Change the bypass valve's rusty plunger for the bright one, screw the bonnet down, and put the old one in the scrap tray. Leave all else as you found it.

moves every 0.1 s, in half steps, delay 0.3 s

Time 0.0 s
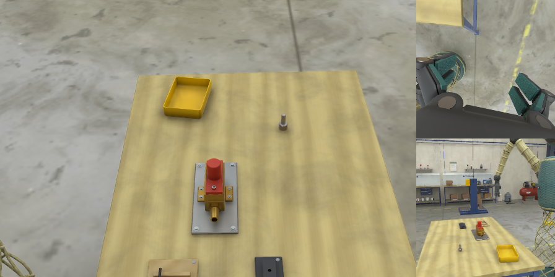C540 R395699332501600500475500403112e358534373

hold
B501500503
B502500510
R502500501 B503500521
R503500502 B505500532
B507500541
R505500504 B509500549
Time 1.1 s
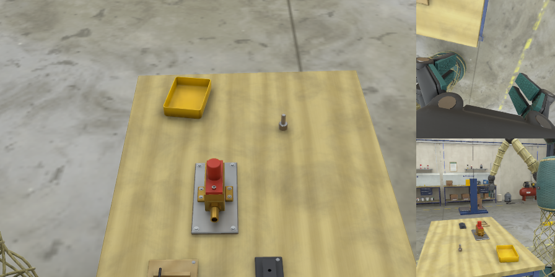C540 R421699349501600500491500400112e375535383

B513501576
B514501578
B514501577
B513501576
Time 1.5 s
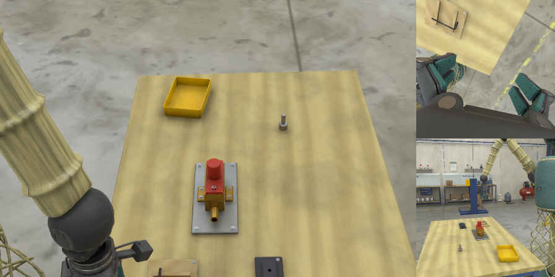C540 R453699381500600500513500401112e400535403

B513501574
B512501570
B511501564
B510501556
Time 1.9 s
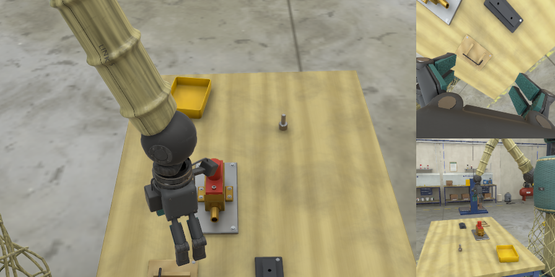C540 R479699421500600500536500407112e422535430

R497498498 B509501550
B507501540
B505500530
R498498496 B504500521
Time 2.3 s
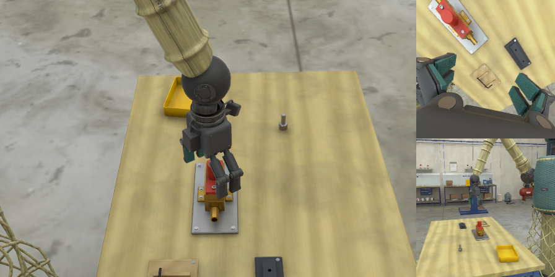C540 R492699458500600500553500415112e435535457

B502500511
R500500497
hold
hold
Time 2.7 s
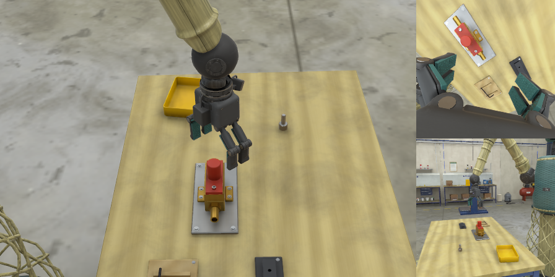C540 R496698474500600500560500420112e440534471

hold
R499500504500500500460
R500506520500496500460
R501514544500494500460
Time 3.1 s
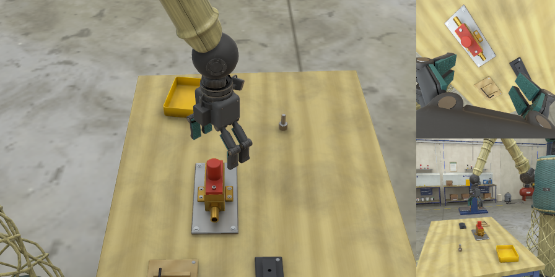C540 R496699474500600500560500420112e440534471

R501526572500492500460
R503540594500490500463
R500554600500490500500
R503564594500490500500
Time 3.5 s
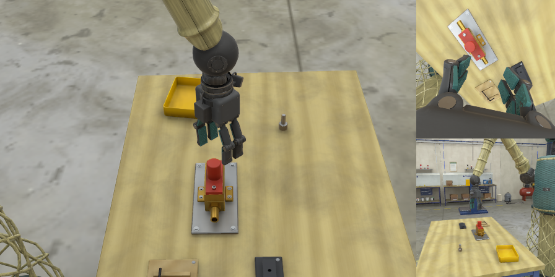C540 R496701480500600500562500422065e441536474

R502576578500490500500
R500582561500492500500
R500570538
R499552517
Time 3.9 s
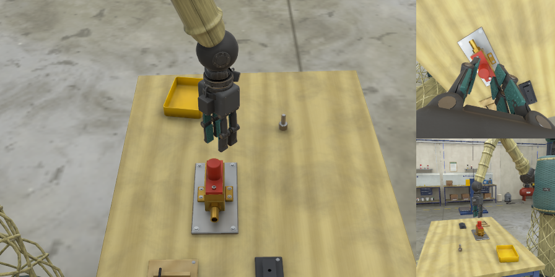C540 R497714501500600499568500427034e447545490

R499532504
R497520500503500500500
R499508502
hold
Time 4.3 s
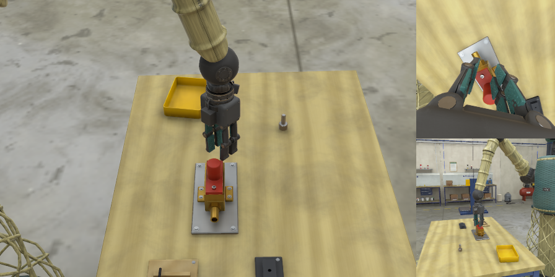C540 R497727508500600499570499429034e454558499

hold
hold
hold
R500500500500500500482
R497504498
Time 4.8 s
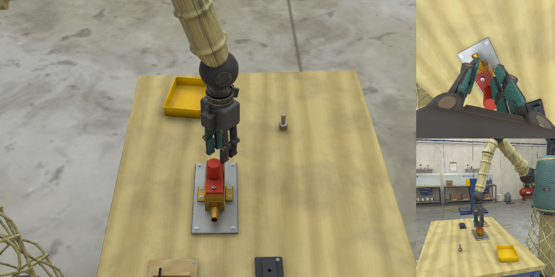C540 R497730509500600500570500429034e456560498

R495506496
R494508495
R494508495
R495510496
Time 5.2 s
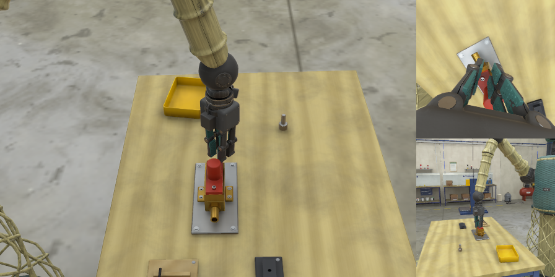C540 R497730508500600500570500429015e456560498

R498510499
R500510500
R499510502
R499510502
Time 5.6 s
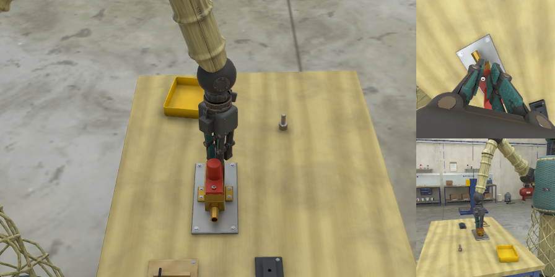C540 R496732507500600500570500429016e458561497

R500500500
hold
R500500500
hold
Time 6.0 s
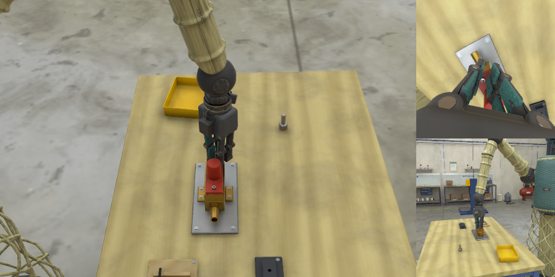C540 R496733507500600500570500429016e458562498

hold
hold
R499500502
R497500500500500500484
hold
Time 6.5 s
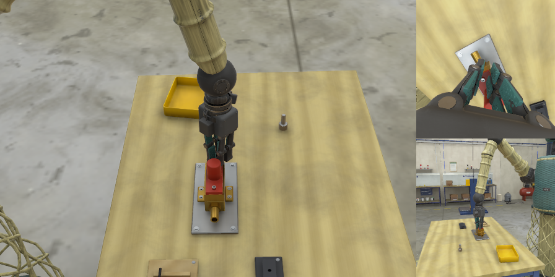C540 R496733507500600500570500429016e458562498

hold
hold
R499498502501494498500
R495498503501466498500
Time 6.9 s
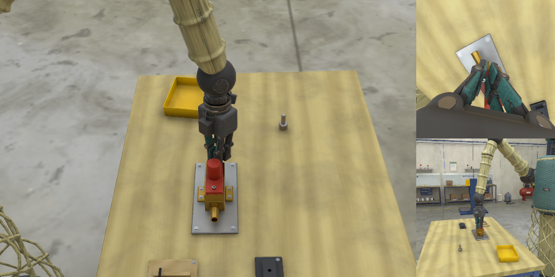C540 R495733507500600500570500429008e458562498

R493498505500436500500
R491498505499424502500
R490498503500422500500
R490498503500422500500
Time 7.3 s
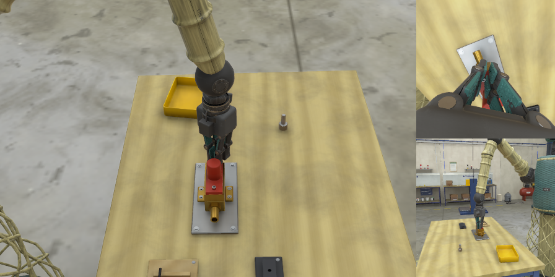C540 R495733508501600500582500442008e458562496

R490498500500422500500
R491498498502422501500
R492498497499428502510
R497498498499456502505
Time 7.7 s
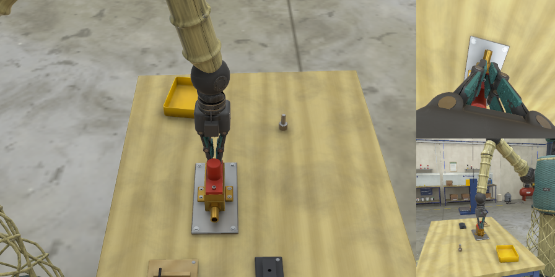C540 R492733509501600500600499499008e460562492

hold
hold
R500500503500506500500
R503500510501538498500
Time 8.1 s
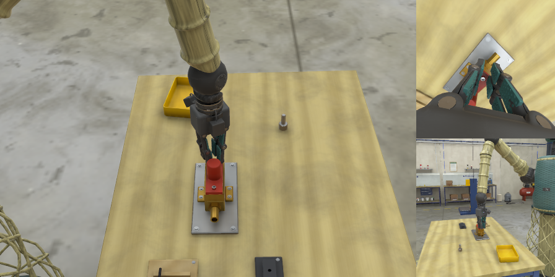C540 R491733508500600500592500540013e462561486

R506500518501570498500
R511498519500562500500
R512498507500538500500
R512500481500516500500
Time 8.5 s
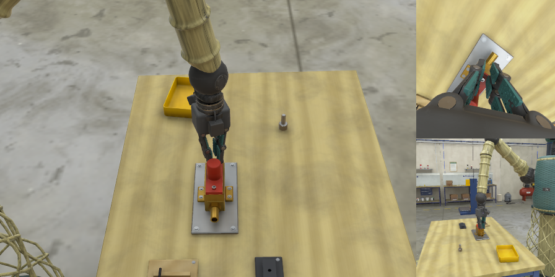C540 R492733509501600500598499521013e461562488

R510500462
R497500465
R484500488
R484500520
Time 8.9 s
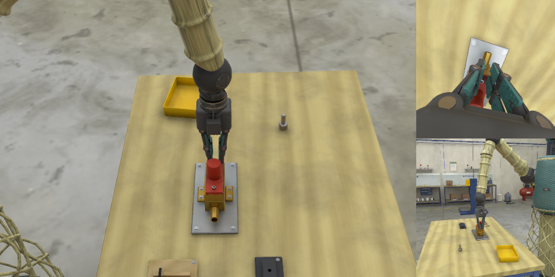C540 R493733509499600500600501496014e461562491

R492498542
R503500535
R513502510
R515502478
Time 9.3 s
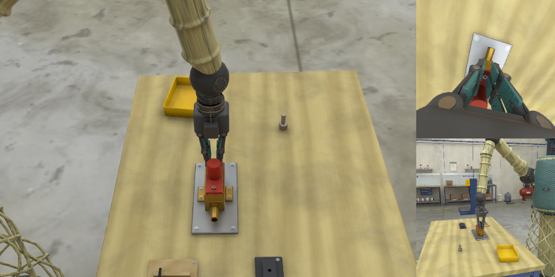C540 R492733508500600500600500496014e460561490

R512500459
R497500465
R484502488
R484502520
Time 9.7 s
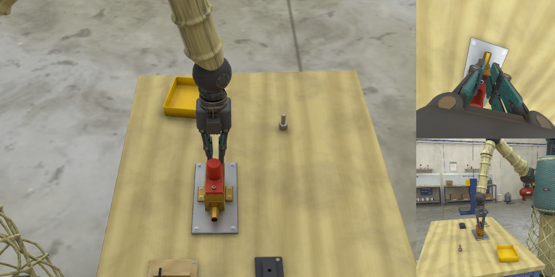C540 R493733509500600500600500496014e460562491

R492500542
R503498535500500500500
R511498511
R515500478
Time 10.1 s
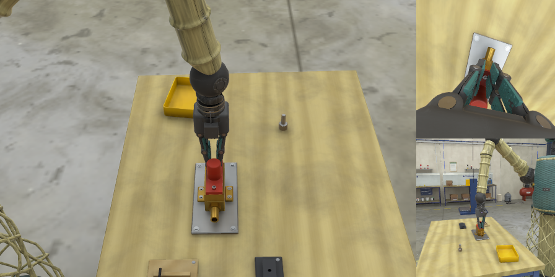C540 R492733508500600500600500496014e460561490

R512502459
R497504465
R484504488
R484504520
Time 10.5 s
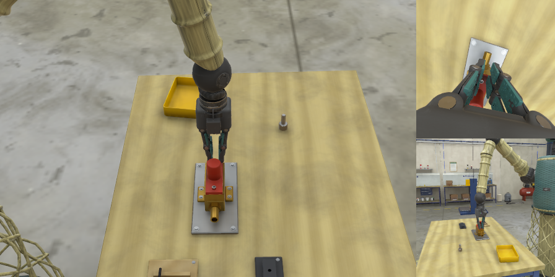C540 R493733509500600500600500496014e461561490

R492500542
R503500535
R511500511
R516500480e509502482
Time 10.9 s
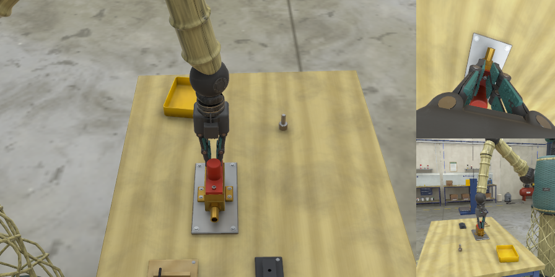C540 R492733508500600500600500496014e460561490

R512500459
R498500468
R485500490
R484500520
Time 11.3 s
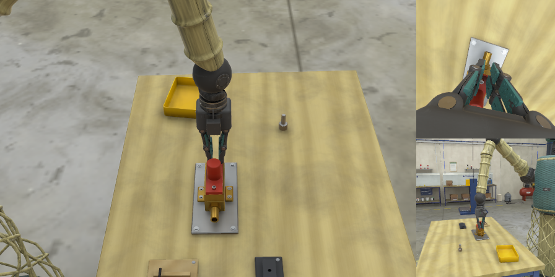C540 R493733509500600500600500496015e461562491

R492496542498500499509
R499486530
R504478501
R496482486
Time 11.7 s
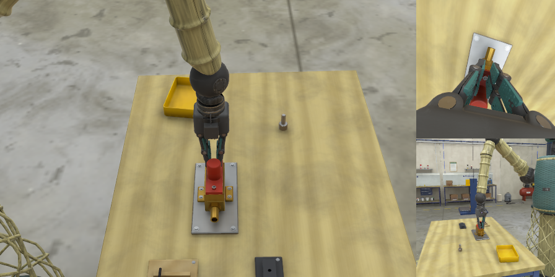C540 R492733508500600500600500496014e460561490

R484494488
R485506496
R493514502
R499512502
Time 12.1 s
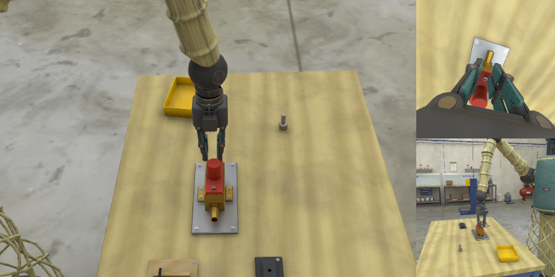C540 R491730509500600500600500496022e458559491

hold
hold
R497508500
R499506502
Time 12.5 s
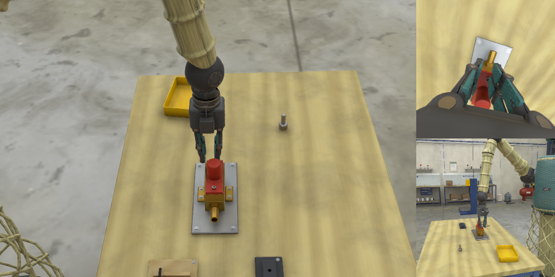C540 R490731509501600499600499496022e458559492

R512500501
R523496503
R518504506
R503516510502500501490
